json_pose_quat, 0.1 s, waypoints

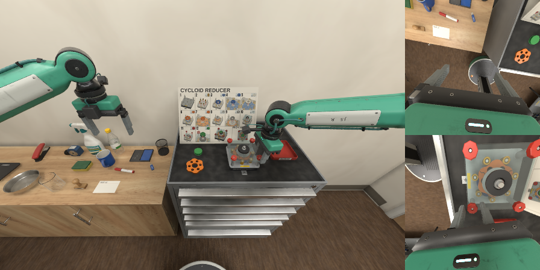R 514 -249 90, 1 1 -100, 99 14 1, 36. L 510 305 237, 0 0 -100, 0 -100 0, 110. Base. Camera 140 -1 528, 76 -1 -65, -1 -100 0
{"right": {"position": [0.514, -0.249, 0.090], "rotation": [0.001, 0.654, 0.756, 0.004], "gripper": 0.036}, "left": {"position": [0.510, 0.305, 0.237], "rotation": [0.000, 1.000, 0.000, -0.001], "gripper": 0.110}, "base": [0.000, 0.000, 0.000]}

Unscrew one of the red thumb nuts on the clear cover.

{"right": {"position": [0.515, -0.249, 0.090], "rotation": [-0.002, 0.759, 0.651, 0.001], "gripper": 0.012}, "left": {"position": [0.510, 0.306, 0.237]}}
